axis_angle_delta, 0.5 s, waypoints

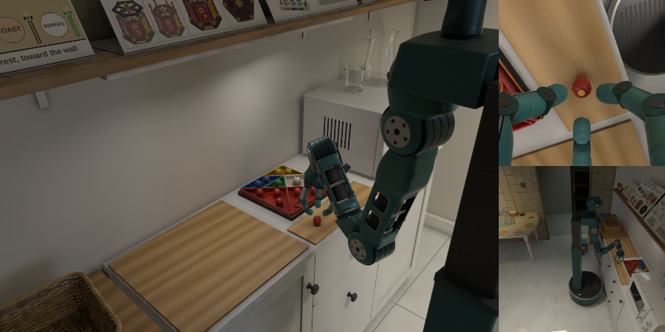R 396 -78 870, 0 0 -100, -70 72 0, 34, tips 0 -25 152, 22 13 153, -22 13 152. Base. Camera -306 685 1568, 71 -52 -47, -60 -80 -4

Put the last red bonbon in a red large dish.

position: 0.0 0.0 -3.2; rotation: -0.58 0.81 0.02 0.1; gripper: 3.4; thumb: 0.0 0.0 0.0; index: -0.1 0.0 0.0; middle: 0.0 0.1 0.0
base: 0.0 0.0 0.0
